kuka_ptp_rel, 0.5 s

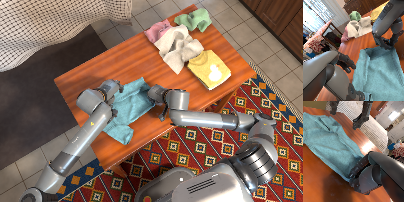R joints 13 47 -37 133 21 -78 43, 483 -131 789, 0 -1 -100, 96 26 0, 0, tips 16 45 121, 24 57 124, 6 56 124, -13 52 121. L joints 54 51 -55 114 62 -61 18, 565 21 857, 1 0 -100, -61 79 0, 61, tips 17 -8 124, 27 -85 125, 6 -86 125, -16 -85 121. Torso joints 542. Base. Camera 143 74 1834, 32 -17 -93, -50 -87 -1

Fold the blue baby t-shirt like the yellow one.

R: PTP_REL {A1 -0.15, A2 1.36, A3 0.99, A4 0.11, A5 3.28, A6 2.28, A7 -3.87}
L: PTP_REL {A1 -5.44, A2 3.92, A3 0.43, A4 11.69, A5 -14.70, A6 -7.15, A7 23.46}
L: GRIP(46.5)
L: SET_thumb({thumb_x -0.5, thumb_y -1.6, thumb_z 0.3})
L: SET_index({index_x -0.1, index_y 3.8, index_z -0.4})
L: SET_middle({middle_x 0.0, middle_y 3.7, middle_z -0.2})
L: SET_ring({ring_x 0.4, ring_y 2.9, ring_z 0.0})
